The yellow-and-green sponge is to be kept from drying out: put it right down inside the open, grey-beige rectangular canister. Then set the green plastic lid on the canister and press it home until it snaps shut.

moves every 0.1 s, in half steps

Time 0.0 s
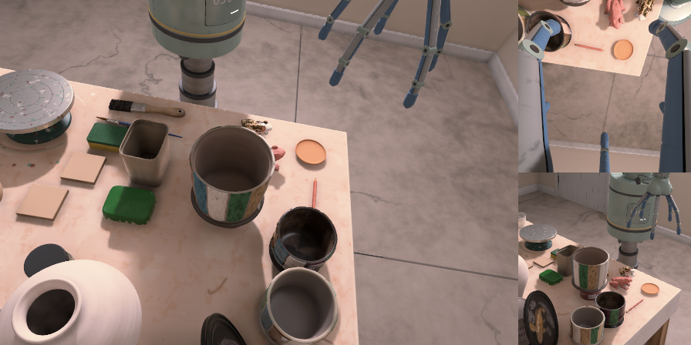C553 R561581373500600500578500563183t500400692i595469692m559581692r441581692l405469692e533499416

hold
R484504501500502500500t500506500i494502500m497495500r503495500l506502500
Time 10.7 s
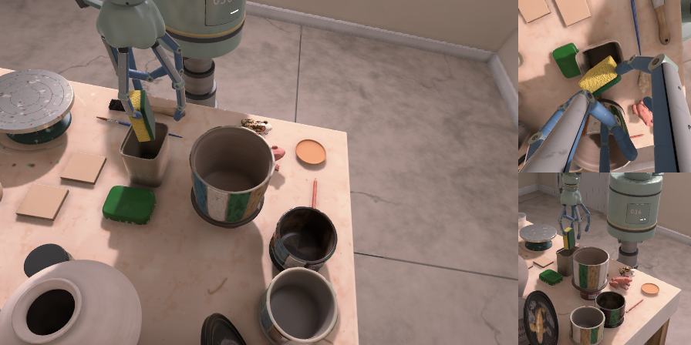C553 R463616370500600500598500518113t500547615i534489692m541557692r459557692l466489692e464502409

R500504500t500500502
R500526500
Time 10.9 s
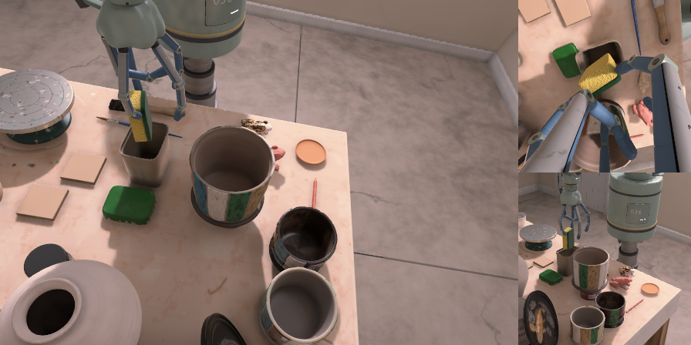C553 R463616370500600500598500517113t500547616i534489692m541557692r459557692l466489692e464502409

R502552500500498500500t500501501
R502574500t500501501
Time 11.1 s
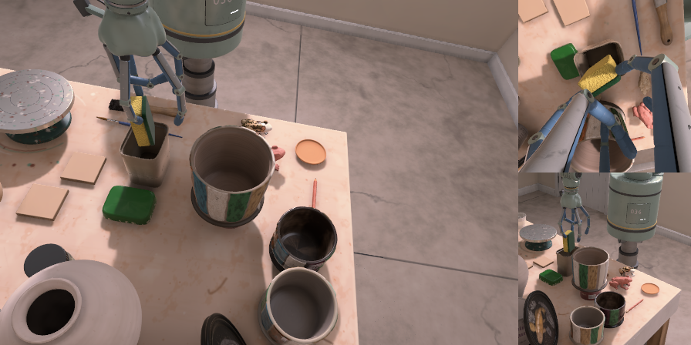C553 R463621370500600500598500518113t500547617i534489692m541557692r459557692l466489692e464506408

R500582500500498500500t500500499
R500582502t500498499
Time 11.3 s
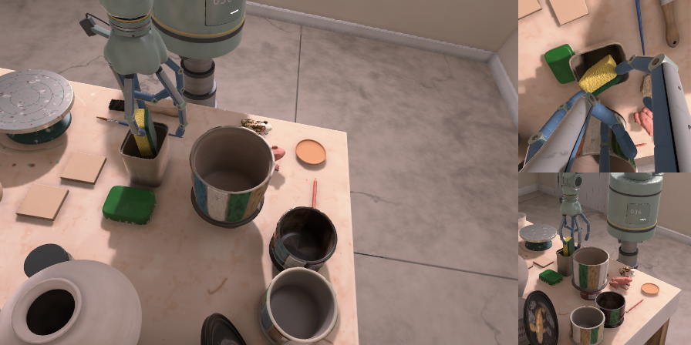C553 R463629370500600500598500519113t500547617i534489692m541557692r459557692l466489692e464512405

R500576500
R500560500t500498499
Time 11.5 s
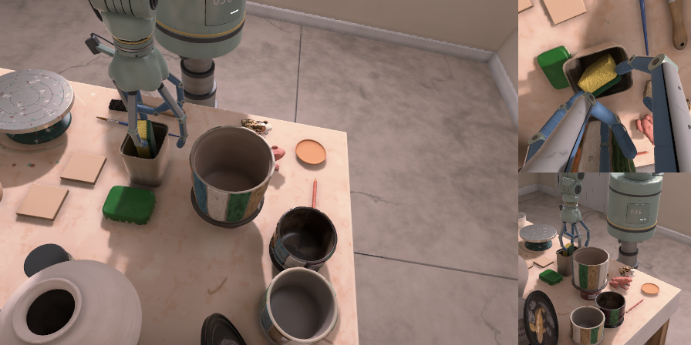C553 R463638370500600501598499519112t500546617i534489692m541557692r459557692l466489692e465519403

R500540500t500498498
R500522500t500499498
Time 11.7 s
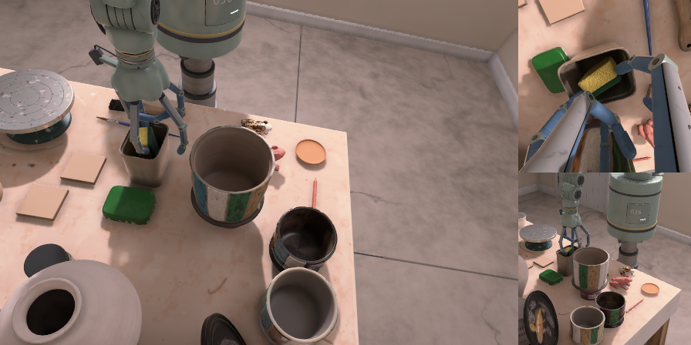C553 R463642370501600501598499519111t500544615i534489692m541557692r459557692l466489692e465522402

Rt500499497
Rt500499497
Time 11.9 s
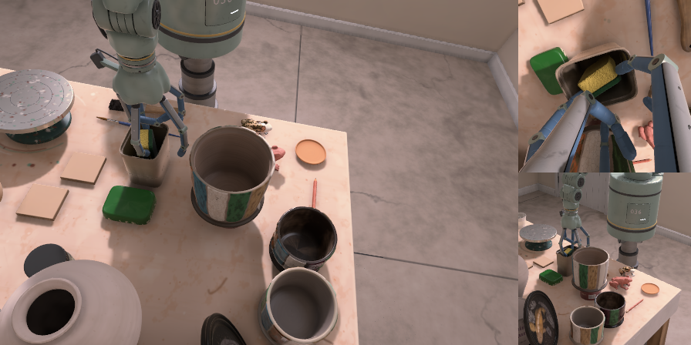C553 R463644370500600500598500519111t500544614i534489692m541557692r459557692l466489692e465523402

Rt500499497
Rt500499498
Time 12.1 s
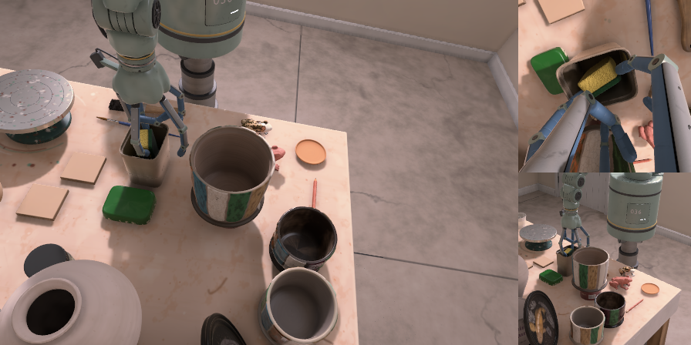C553 R463643370500600500598500519110t500543612i534489692m541557692r459557692l466489692e465523402

Ri504499500l496499500
Rt500500499
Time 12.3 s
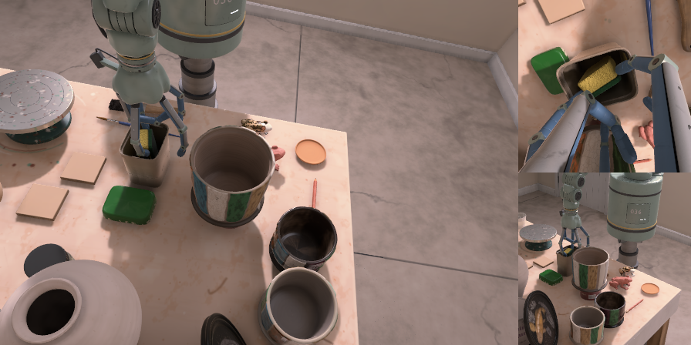C553 R463643370500600500598500519110t500543611i534489692m541557692r459557692l465489692e465523402

hold
hold
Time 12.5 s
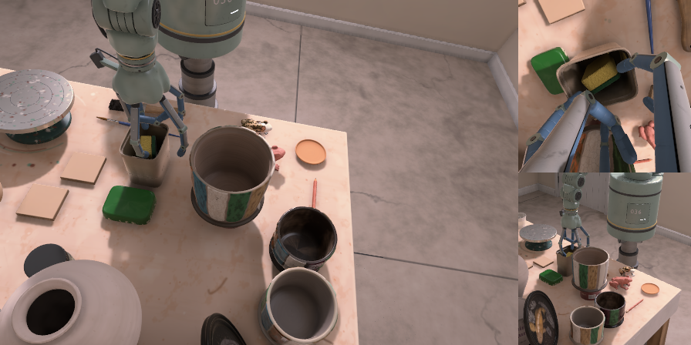C553 R463643370500600500598500519110t500543610i537488692m541557692r459557692l463488692e465523402

hold
hold
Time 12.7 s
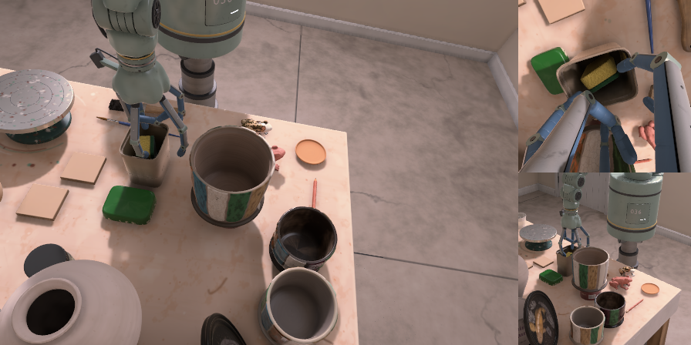C553 R463643370500600500598500519110t500543610i537488692m541557692r459557692l463488692e465523402

Rl500500499
hold
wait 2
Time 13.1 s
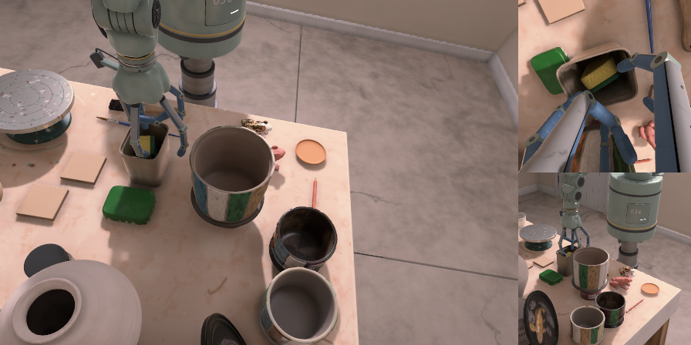C553 R463643370500600500598500519110t500543610i537488692m541557692r459557692l463488691e465523402

R500484500
R500466498500502500500t500500501
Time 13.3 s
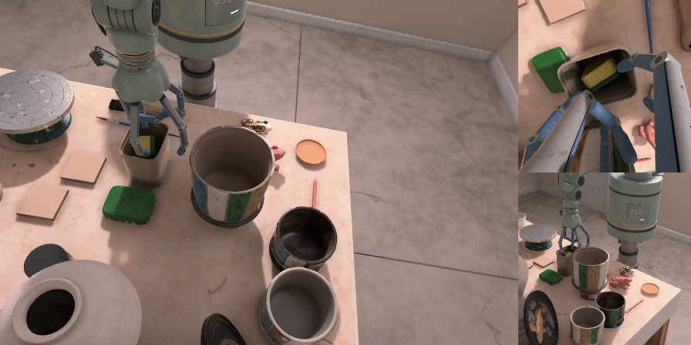C553 R463642370500600500598500519110t500543610i537488692m541557692r459557692l463488691e465522402

R495460487500518500500
R491468473500534498500
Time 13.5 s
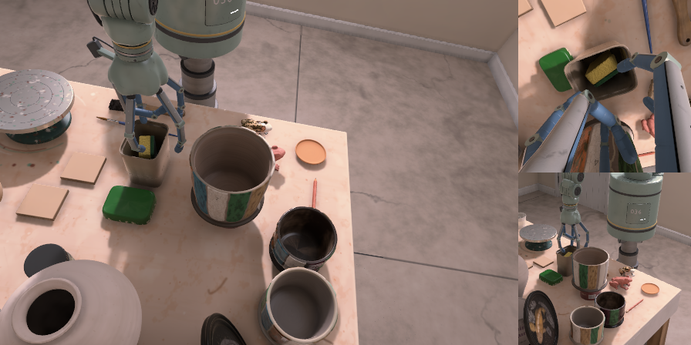C553 R462637368500600499599500511110t500543611i537488692m541557692r459557692l463488691e465519403

R488478459500548498500
R486486456500556498500t500501500
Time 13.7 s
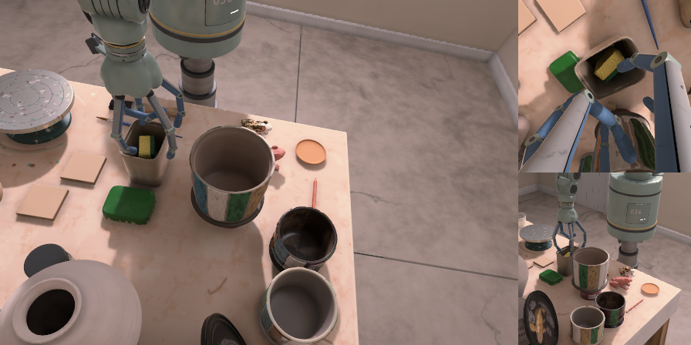C553 R461635364501600499600499492110t500543611i537488692m541557692r459557692l463488691e464519402

R488494457500560498500
R488498459498560498500
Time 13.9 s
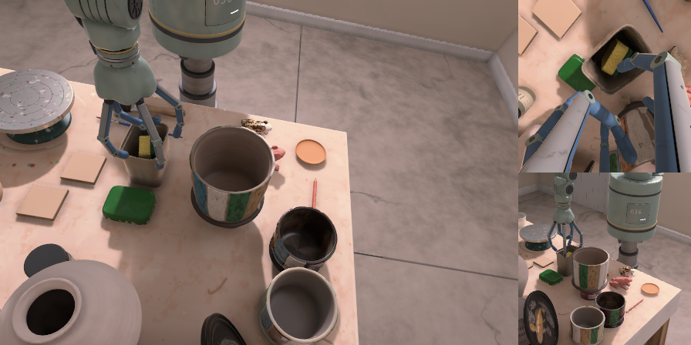C553 R460635361502600499597498476111t500544611i537488692m541557692r459557692l463488691e465521400

R486498458496560499500t500500501
R487502462498560498500t500500501e501522486
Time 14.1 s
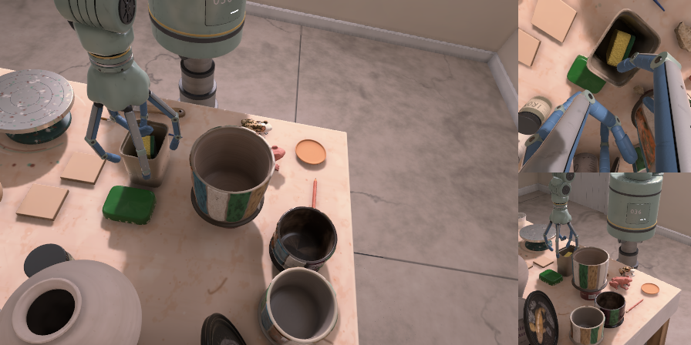C553 R458634355502600497587497451111t500544611i537488692m541557692r459557692l463488691e465523398

R486500458498560500500
R486502460498558500500
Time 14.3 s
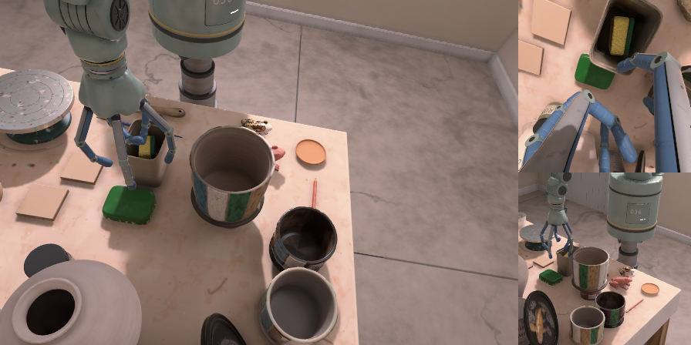C553 R457634352502600497578497437111t500544612i537488692m541557692r459557692l463488691e466526396

R488502457496558501500t500501501
R485502452496558501500
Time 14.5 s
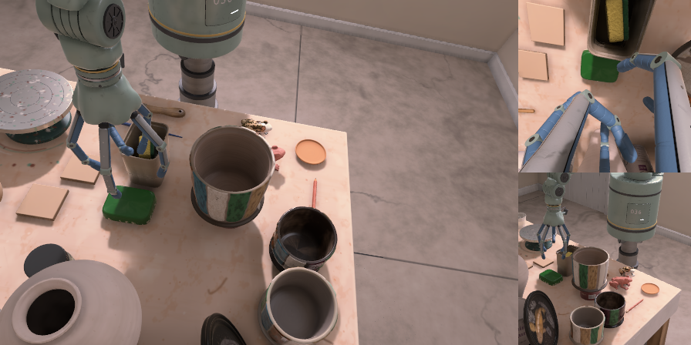C553 R456634346501600495558496419111t500545612i537488692m541557692r459557692l463488691e467530395

R486504456498550500500
R488506459496536501500
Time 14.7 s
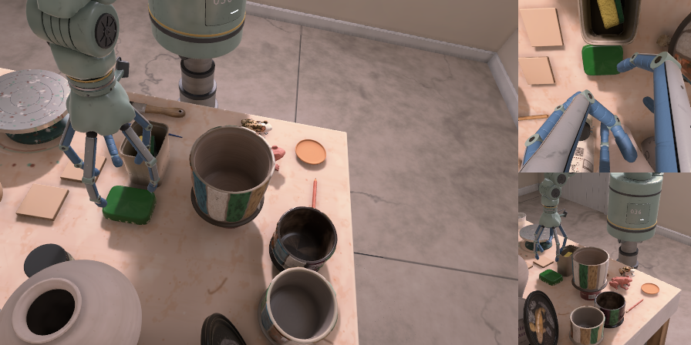C553 R454635341500600495544496410112t500545613i537488692m541557692r459557692l463488691e468536392

R494504477496520501500t500500501
hold
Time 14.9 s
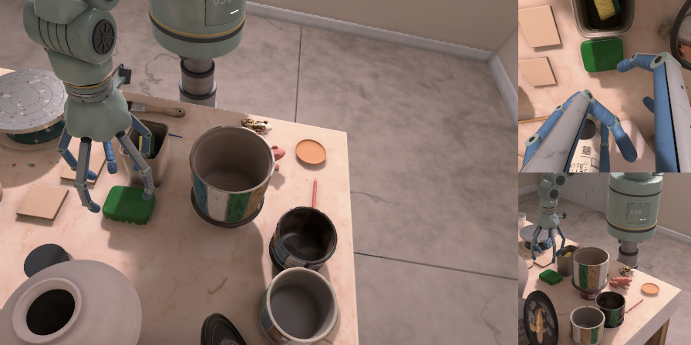C553 R453635339499600494539495408112t500545613i537488692m541557692r459557692l463488691e469540391

Rt500501501
R500500498
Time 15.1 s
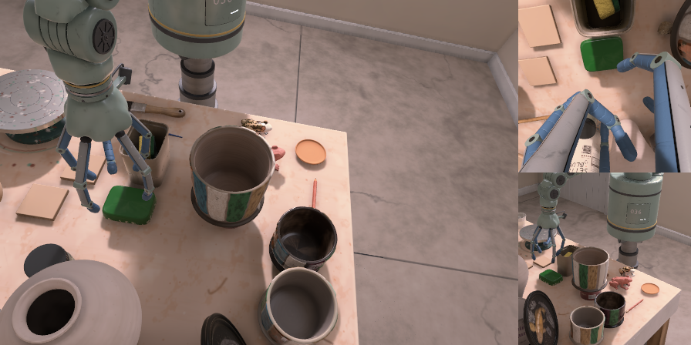C553 R453635339499600494539494408112t500546614i537488692m541557692r459557692l463488691e469540391

Rt500501501
R500508500t500471553i495502500m479471500r521471500l505502501
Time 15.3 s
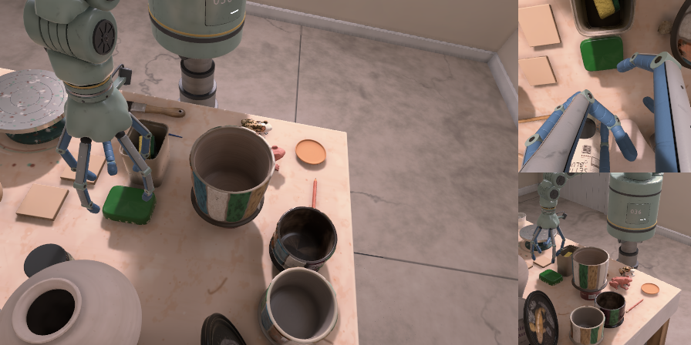C553 R454635339499600494539494408110t500546618i537488692m540555692r460555692l463488691e469540391

R498522502t500420576i501500500m482475500r518475500l499500501
R498542502500502500500t500416559i507498499m491488499r509488499l493498500
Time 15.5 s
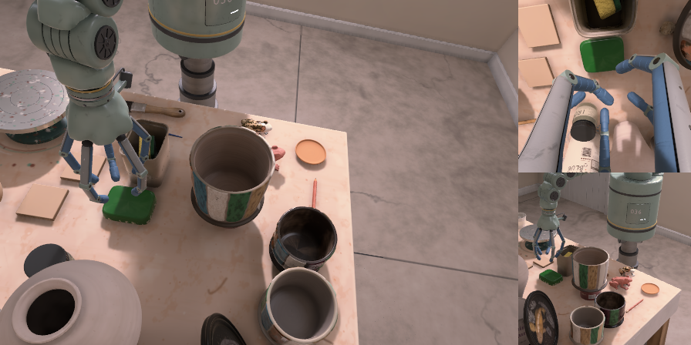C553 R453638339499600494539494408050t500489683i536488692m524533692r476533692l464488692e469541391

R498558500t500445520i514496499m505506499r495506499l487496499
R500572500t500473503i516495500m509512500r491512500l484495500
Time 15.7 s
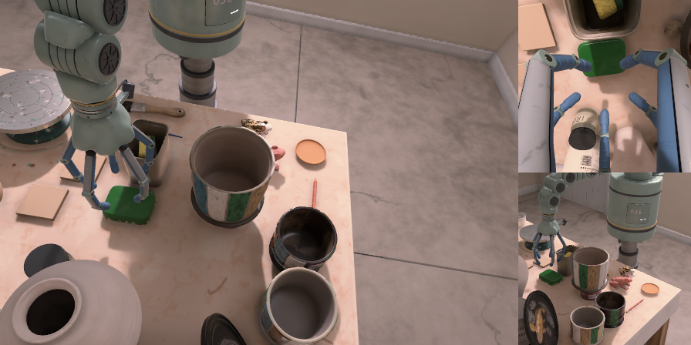C553 R453643339499600494538495408075t500460692i543486691m527537692r473537692l457486692e468546391

R498586502t500481499i516495500m510513500r490513500l484495500
R498586502500502500500t500478500i516495500m510514500r490514500l484495500e482554493
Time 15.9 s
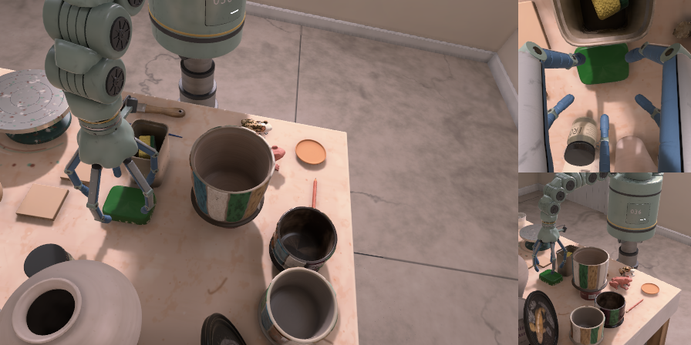C553 R453654340499600494538495408104t500444691i556482692m535548692r465548692l444482692e468554390

R498578500t500480500i516495500m510514500r490514500l484495500e474546491
R500562500t500482500i516495500m510514500r490513500l484495500e477536494
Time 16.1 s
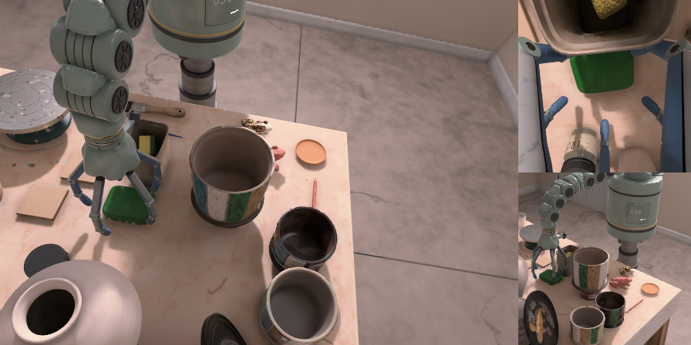C553 R453662340499600495537496407130t500429692i567478692m542557692r458557692l433478692e466559389

R502546502t500489500e486532499
R500526500e492520499
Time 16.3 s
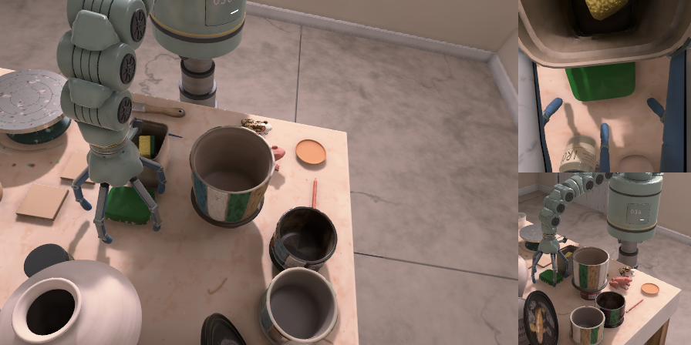C553 R454665340499600495537496407143t500423692i573476692m546563692r455562692l427476692e464563389

R498512500
R500504500
